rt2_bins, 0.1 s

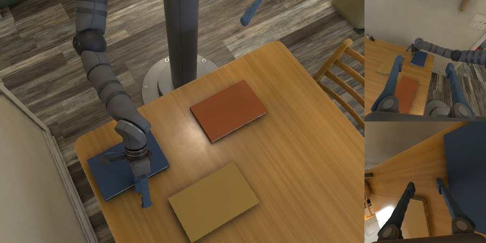R 766 -308 801, 56 -11 -82, -82 -23 -53, 62. L 428 26 1182, 40 -83 -40, -90 -43 0, 124. Camera 994 -210 1806, -40 7 -91, 24 97 -3

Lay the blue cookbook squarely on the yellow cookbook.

0 128 128 126 128 128 128 129 128 128 128 128 128 128 0
